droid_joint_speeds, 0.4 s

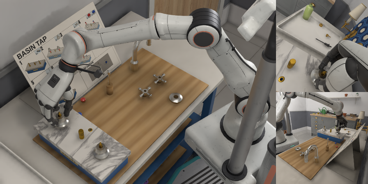R joints -48 29 81 21 61 -86, 416 581 131, -1 -1 -100, -17 99 0, 17, tips 19 38 176, 25 91 178, 9 63 98, -14 59 88, -31 57 80. Torso joints 412. Camera -523 920 1352, 54 -39 -75, -58 -82 1

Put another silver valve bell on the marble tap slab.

[0.00, 0.00, 0.00, 0.00, 0.00, 0.00, 1.00, -0.026, 0.034, -0.001, 0.029, -0.030, -0.002, 0.000, 0.000, 0.000, 0.000, 0.000, 0.000, 0.000, 0.000, 0.000, 0.000]
